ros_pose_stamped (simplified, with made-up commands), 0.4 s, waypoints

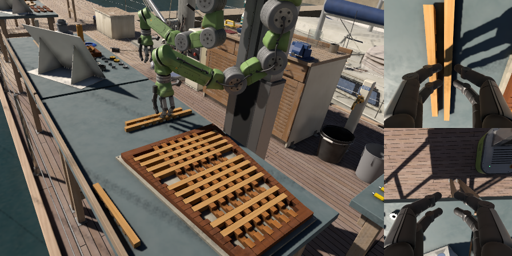R 215 -608 85, 0 0 -100, 0 100 0, 23, tips 18 -19 146, 18 19 146, -18 19 146, -18 -19 146. L 433 -36 45, -1 0 -100, 0 100 0, 23, tips 18 19 146, 18 -19 147, -18 -20 147, -18 19 147. Base. Camera 992 885 633, -53 -67 -52, -81 58 7
right_pose: {position: {x: 0.2150, y: -0.6080, z: 0.0849}, orientation: {x: 0.000, y: 1.000, z: 0.000, w: 0.000}}
right_gripper: {position: 0.0228}
right_thumb: {thumb_x: 0.0184, thumb_y: -0.0193, thumb_z: 0.1464}
right_index: {index_x: 0.0184, index_y: 0.0195, index_z: 0.1465}
right_middle: {middle_x: -0.0184, middle_y: 0.0195, middle_z: 0.1465}
right_ring: {ring_x: -0.0184, ring_y: -0.0195, ring_z: 0.1465}
left_pose: {position: {x: 0.4332, y: -0.0363, z: 0.0452}, orientation: {x: 0.002, y: -1.000, z: 0.001, w: 0.005}}
left_gripper: {position: 0.0227}
left_thumb: {thumb_x: 0.0182, thumb_y: 0.0194, thumb_z: 0.1463}
left_index: {index_x: 0.0184, index_y: -0.0193, index_z: 0.1470}
left_middle: {middle_x: -0.0184, middle_y: -0.0195, middle_z: 0.1470}
left_ring: {ring_x: -0.0184, ring_y: 0.0193, ring_z: 0.1466}
base: {forward: 0.0000, left: 0.0000, turn_left: 0.000}

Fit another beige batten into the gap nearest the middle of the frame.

right_pose: {position: {x: 0.2149, y: -0.6078, z: 0.0850}, orientation: {x: 0.000, y: 1.000, z: 0.000, w: 0.000}}
right_gripper: {position: 0.0226}
right_thumb: {thumb_x: 0.0184, thumb_y: -0.0195, thumb_z: 0.1472}
right_index: {index_x: 0.0184, index_y: 0.0190, index_z: 0.1469}
right_middle: {middle_x: -0.0184, middle_y: 0.0190, middle_z: 0.1469}
right_ring: {ring_x: -0.0184, ring_y: -0.0190, ring_z: 0.1469}
left_pose: {position: {x: 0.4637, y: -0.0365, z: 0.0251}, orientation: {x: 0.002, y: -1.000, z: 0.003, w: 0.001}}
left_gripper: {position: 0.0226}
left_thumb: {thumb_x: 0.0182, thumb_y: 0.0197, thumb_z: 0.1470}
left_index: {index_x: 0.0184, index_y: -0.0192, index_z: 0.1471}
left_middle: {middle_x: -0.0184, middle_y: -0.0196, middle_z: 0.1470}
left_ring: {ring_x: -0.0184, ring_y: 0.0196, ring_z: 0.1467}
base: {forward: 0.0000, left: 0.0001, turn_left: 0.000}
